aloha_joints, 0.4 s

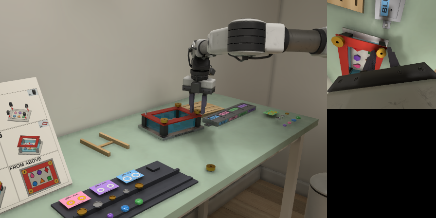R joints -62 95 103 104 89 76 -150, 726 96 76, 1 0 -100, -95 -32 -1, 32. Torso joints 686. Base. Camera -21 1127 499, 63 -71 -32, -74 -67 3
[-1.082, 1.650, 1.806, 1.819, 1.556, 1.318, -2.627, 0.30, 0.686, 0.000, 0.000, 0.000]

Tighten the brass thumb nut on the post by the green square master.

[-1.081, 1.653, 1.807, 1.821, 1.554, 1.319, -1.676, 0.17, 0.686, 0.000, 0.000, 0.000]
